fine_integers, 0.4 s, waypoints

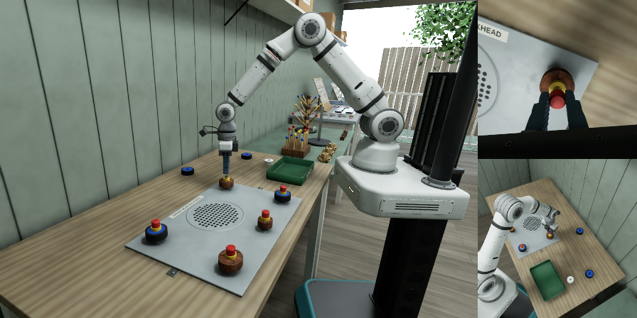R 601 -21 79, 0 -1 -100, 1 -100 1, 21. Base. Camera 526 928 448, 3 -95 -32, -100 -3 2
60083,-2133,7898,31352,115,-6,2091,0,0,0

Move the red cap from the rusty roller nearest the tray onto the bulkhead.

58644,-1853,8566,31353,113,-48,856,12,1,-2
